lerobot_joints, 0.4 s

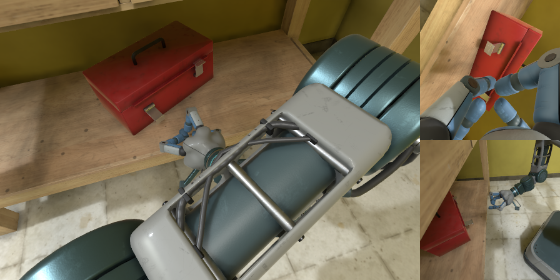R joints -5 28 72 128 -67 -11 -88, 554 207 384, 40 81 -42, 47 21 86, 2, tips 0 0 157, 21 0 124, 0 21 125, -21 0 124. Torso joints 173. Camera 281 -37 893, 47 28 -84, 47 -88 -3
{"j1.pos": -5.2, "j2.pos": 28.4, "j3.pos": 71.7, "j4.pos": 127.8, "j5.pos": -67.3, "j6.pos": -10.8, "j7.pos": -87.8, "grip.pos": 1, "thumb_x.pos": 0.0, "thumb_y.pos": 0.5, "thumb_z.pos": 157.3, "index_x.pos": 21.2, "index_y.pos": 0.0, "index_z.pos": 124.4, "middle_x.pos": 0.0, "middle_y.pos": 21.2, "middle_z.pos": 124.8, "ring_x.pos": -21.1, "ring_y.pos": 0.0, "ring_z.pos": 124.4, "t1.pos": 173.4}

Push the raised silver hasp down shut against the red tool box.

{"j1.pos": -15.2, "j2.pos": 23.5, "j3.pos": 70.0, "j4.pos": 118.4, "j5.pos": -61.8, "j6.pos": -17.5, "j7.pos": -87.7, "grip.pos": 1, "thumb_x.pos": 0.0, "thumb_y.pos": 0.0, "thumb_z.pos": 157.3, "index_x.pos": 21.3, "index_y.pos": 0.0, "index_z.pos": 125.0, "middle_x.pos": 0.0, "middle_y.pos": 21.7, "middle_z.pos": 125.5, "ring_x.pos": -21.3, "ring_y.pos": 0.0, "ring_z.pos": 125.0, "t1.pos": 173.4}
